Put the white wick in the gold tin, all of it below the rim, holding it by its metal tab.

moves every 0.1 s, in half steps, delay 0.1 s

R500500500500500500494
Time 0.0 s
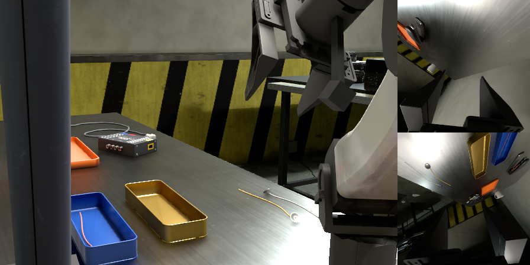C511 R524519400458565563409472469075 L377534360477566571434543439075

R502506508498498496500
R504514520494496492488
R507524540490492482500
R511534556486486474487
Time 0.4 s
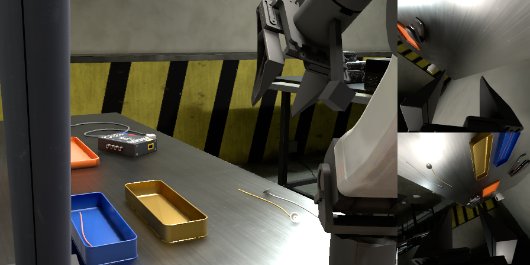C511 R524521402459568561409473469057 L377534360477566571434543439075

R513540568482482468500
R515542572480482466489
R515548574480482466500
R515558574480482466495
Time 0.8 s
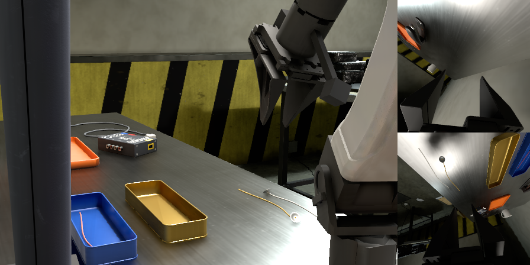C511 R526528414469582548408487462033 L377534360477566571434543439075

R511566568482482470500
R507572558486484474500
R505574546490488480500
R503574536494492486500
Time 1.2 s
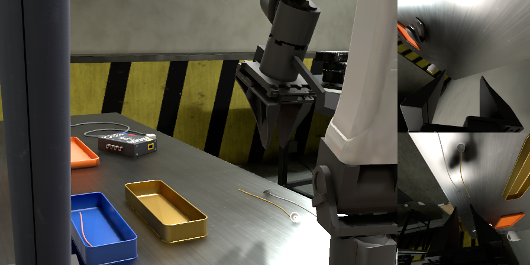C511 R528541425480591536411499454028 L377534360477566571434543439075

R500566526496494492500
R500554516496496494500
R500536510
hold
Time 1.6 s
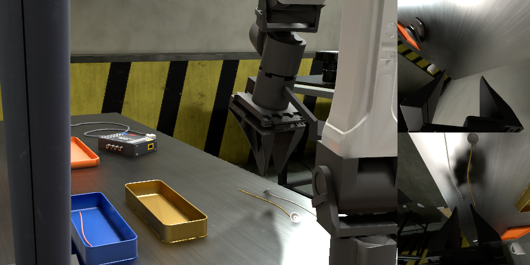C511 R528552430484593533413502451028 L377534360477566571434543439075

hold
R502502502
hold
R500508504502500498500
R498516508502500496497
R498522510502502496500
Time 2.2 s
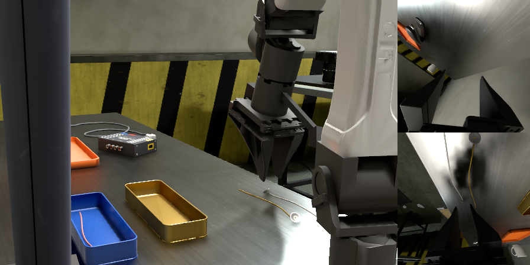C511 R528553430484593533413502451028 L377534360477566571434543439075

R498524510
R500524508
R500520506500502500497
R500514504
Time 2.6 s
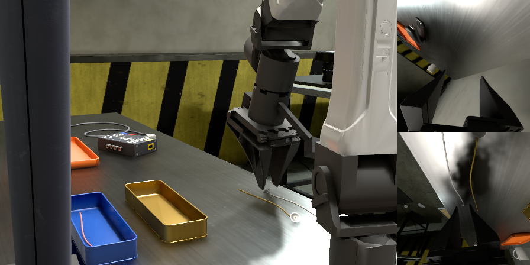C511 R528558432486593533413504452025 L377534360477566571434543439075

R500510502500500500497
hold
R500502500502500500497
hold
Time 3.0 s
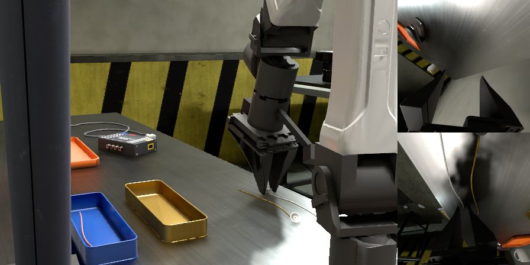C511 R528559432486593533412504452019 L377534360477566571434543439075

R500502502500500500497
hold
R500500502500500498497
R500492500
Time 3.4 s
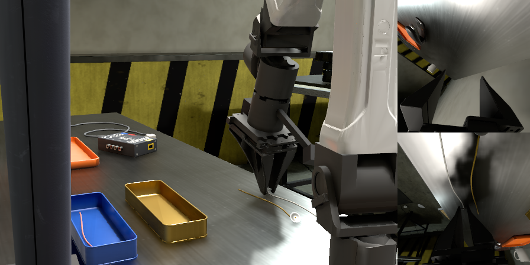C511 R528560432485593533412503452014 L377534360477566571434543439075

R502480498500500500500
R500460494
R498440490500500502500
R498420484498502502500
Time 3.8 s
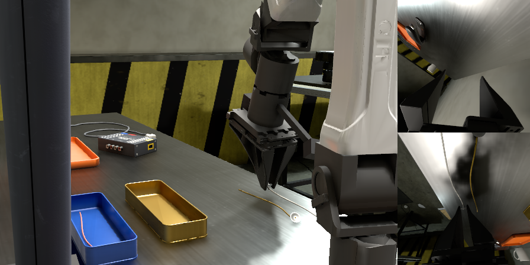C511 R528556432486593533413504452014 L377534360477566571434543439075

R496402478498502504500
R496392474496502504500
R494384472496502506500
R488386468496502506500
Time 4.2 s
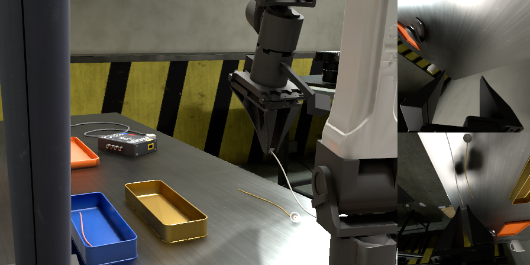C511 R527540429485593533412502452014 L377534360477566571434543439075

R477388462496502506500
R461402453496502506500
R443418443494502506500
R427444433494502506500
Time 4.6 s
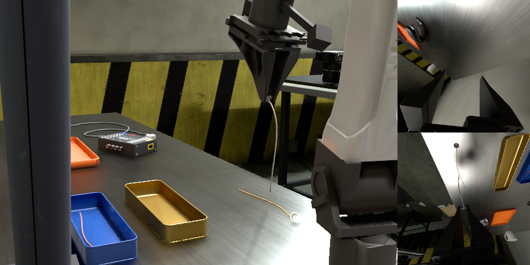C511 R523519423482593531412498453014 L377534360477566571434543439075

R417470427494502506500
R411490425496502506500
R411502429496502506500
R419506439496502504500
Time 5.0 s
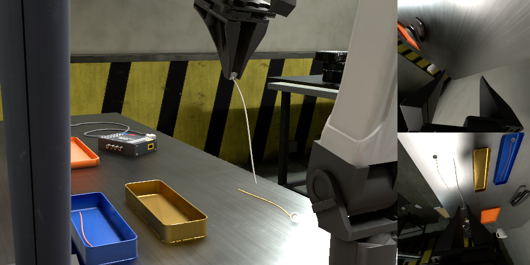C511 R508512410478593528411492454014 L377534360477566571434543439075

R431506453498502504500
R448504467
R462504477
R476502486
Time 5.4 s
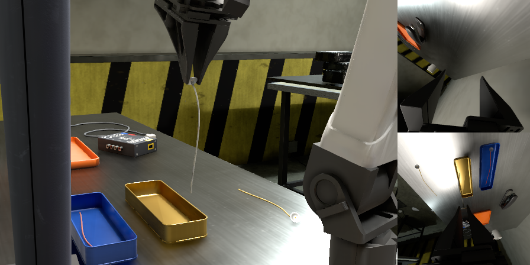C511 R495513400475593526411489455014 L377534360477566571434543439075

hold
R496500502500502502500
hold
R498500502
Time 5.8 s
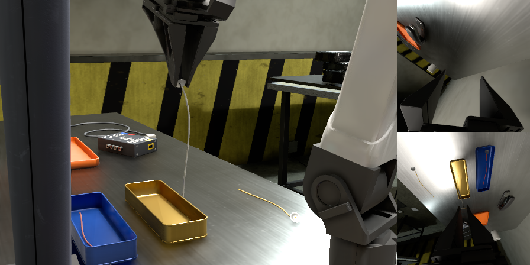C511 R492513398475593526411489455014 L377534360477566571434543439075

R498500500500500500500
hold
hold
hold
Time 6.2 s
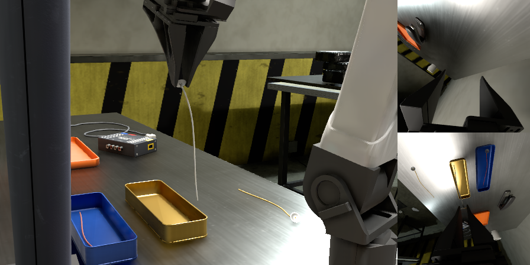C511 R492514398475593526411489455014 L377534360477566571434543439075

hold
hold
hold
hold
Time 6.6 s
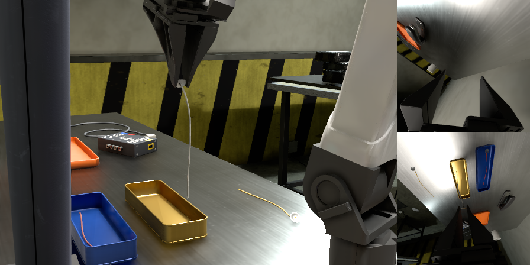C511 R492514398475593526411489455014 L377534360477566571434543439075

hold
hold
hold
hold
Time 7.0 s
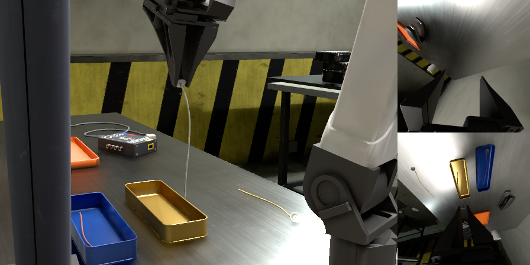C511 R492514398475593526411489455014 L377534360477566571434543439075

hold
hold
hold
hold
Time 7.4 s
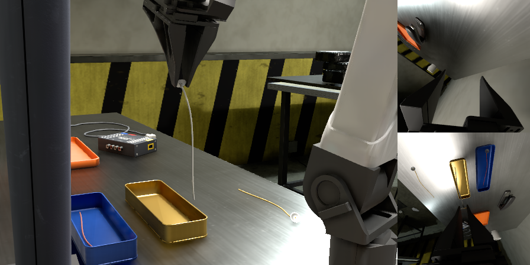C511 R492514398475593526411489455014 L377534360477566571434543439075

hold
hold
hold
hold
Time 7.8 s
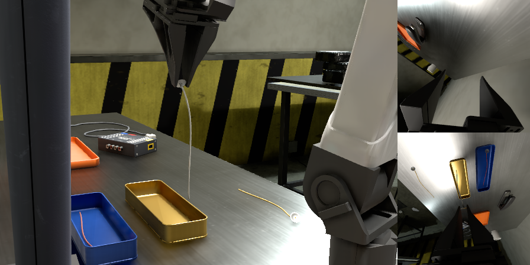C511 R492514398475593526411489455014 L377534360477566571434543439075

hold
hold
hold
hold
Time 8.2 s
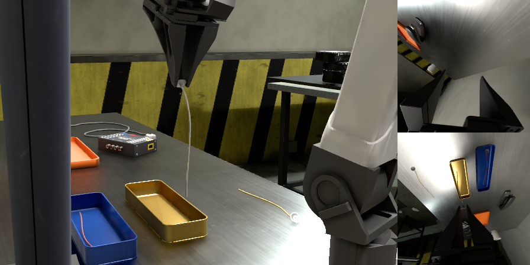C511 R492514398475593526411489455014 L377534360477566571434543439075

hold
hold
hold
hold
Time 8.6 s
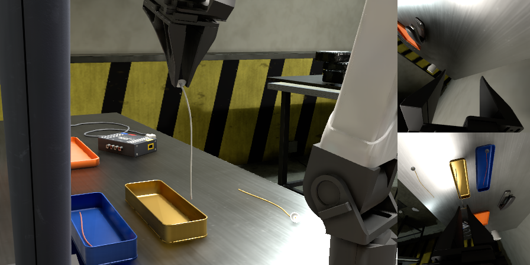C511 R492514398475593526411489455014 L377534360477566571434543439075

hold
hold
R496510502
R494524500
R492542500502502500500
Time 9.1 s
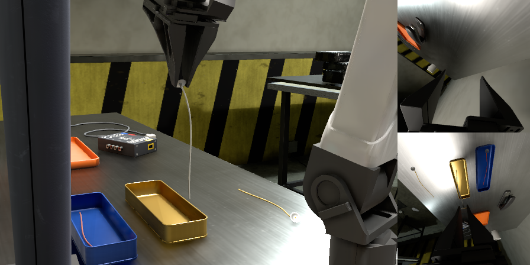C511 R492514398475593526411489455014 L377534360477566571434543439075

R488552502
R482556516504502498500
R474554530504502498500
R471552544504504498500
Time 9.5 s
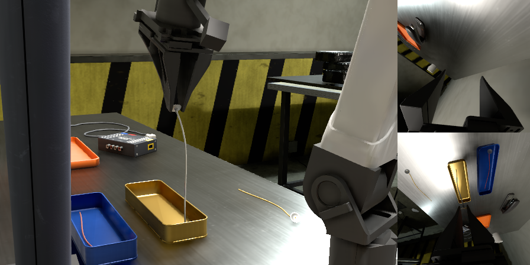C511 R490523399476593527411490456014 L377534360477566571434543439075

R469550554504504498500
R471548562506504496500
R471546566506504496500
R473546562506504496500
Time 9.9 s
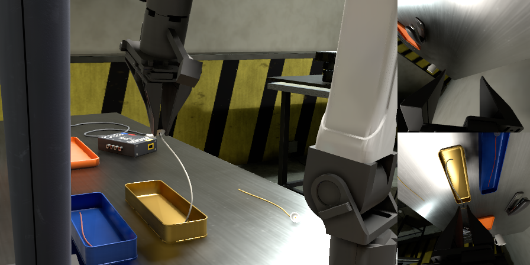C511 R485532408478593530410492458014 L377534360477566571434543439075

R475548556
R481554544504502496500
R487556536
R494560526504500498500
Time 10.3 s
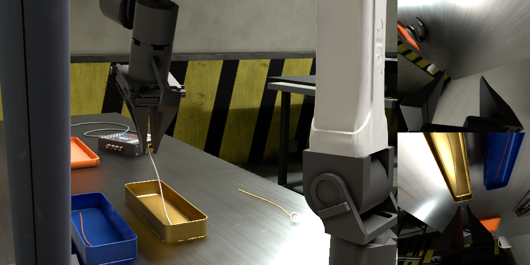C511 R480541418481593532409495459014 L377534360477566571434543439075

R500560516504500498500
R502558508
R502554506504500498500
R502546504
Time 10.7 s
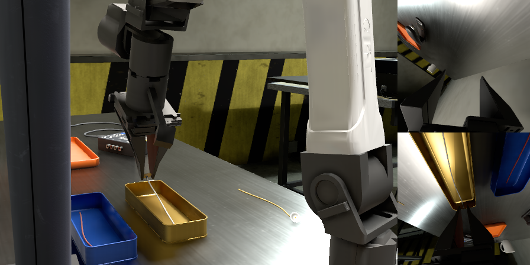C511 R479552421482592534409497460014 L377534360477566571434543439075

R502534504502498498500
R502520504
hold
hold
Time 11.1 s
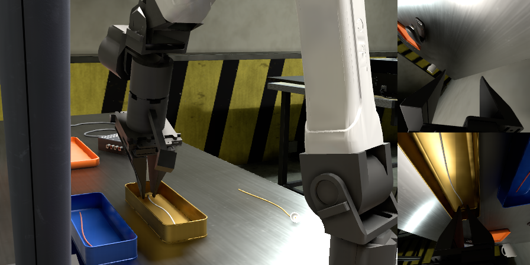C511 R479558421482592535409498459014 L377534360477566571434543439075

hold
R500502502500500500507
hold
hold
R500500502
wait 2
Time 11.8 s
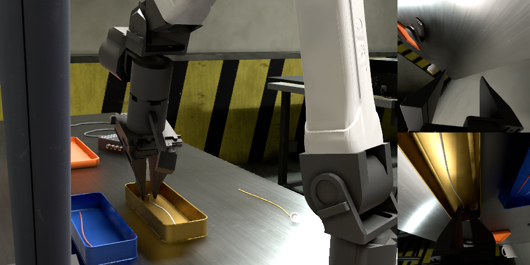C511 R479559422482592535409498459021 L377534360477566571434543439075

R500494502
R500482502
R498462502
R498440500
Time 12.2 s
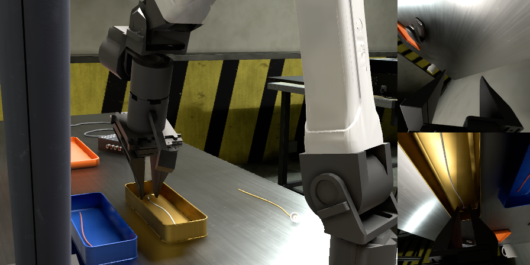C511 R479558422482592535409498459021 L377534360477566571434543439075

R500424498502500500519
R508412494
R514410488500500498540
R518416484
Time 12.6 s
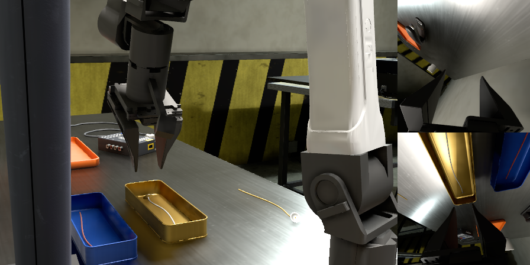C511 R479545422482592535409498459040 L377534360477566571434543439075

R518432484500500500512
R514450488500500500500
R510468492
hold
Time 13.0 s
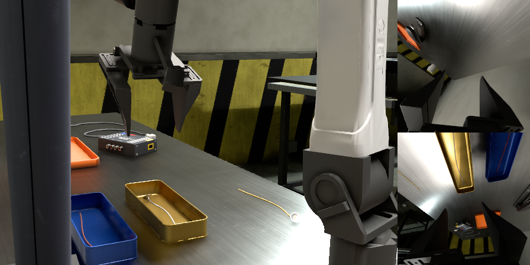C511 R482532419482592535409498459074 L377534360477566571434543439075

hold
hold
hold
hold
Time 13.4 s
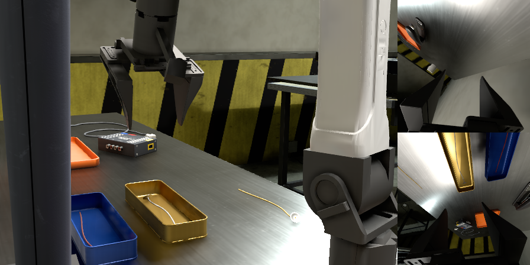C511 R483530419482592535409498459074 L377534360477566571434543439075

hold
hold
hold
hold
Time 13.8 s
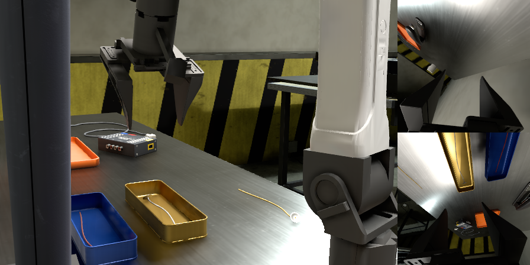C511 R483530419482592535409498459074 L377534360477566571434543439075

hold
hold
hold
hold
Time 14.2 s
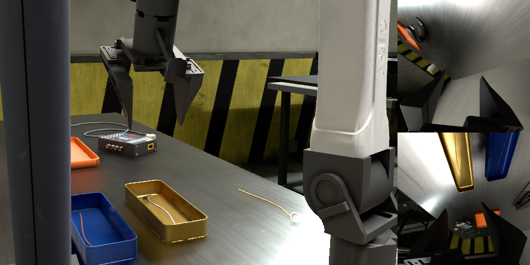C511 R483530419482592535409498459074 L377534360477566571434543439075

done
